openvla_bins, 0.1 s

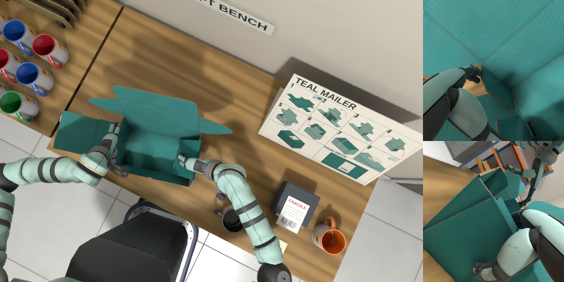R -67 63 1019, -18 -21 96, -95 -23 -22, 50, tips 14 10 103, 18 74 105, 3 72 105. L -301 20 980, 1 22 98, -2 98 -22, 81, tips 13 31 89, 18 -113 88, 3 -110 91. Base. Camera 1090, -1 -11 -99

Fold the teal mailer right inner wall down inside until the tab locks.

128 128 128 128 127 129 171 127 130 128 128 128 128 129 128 128 127 130 128 128 128 128 255 128 128 128 128 128 128 128 128 128 128 128 128
